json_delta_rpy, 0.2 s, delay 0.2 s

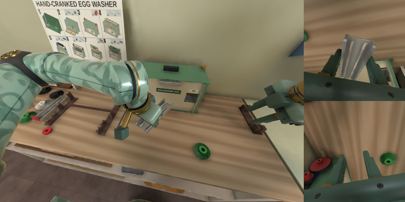R 478 -293 172, 27 14 -95, -96 -8 -28, 37. L 409 66 144, 28 -14 -95, 45 89 0, 52. Base. Head 11 45. Camera 200 15 454, 69 13 -71, 19 -98 0

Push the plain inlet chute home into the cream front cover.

{"left": {"position": {"x": 2.8, "y": -45.5, "z": -8.3}, "rotation": {"roll": 0.0, "pitch": 0.0, "yaw": 7.4}, "grip": 0.38}}
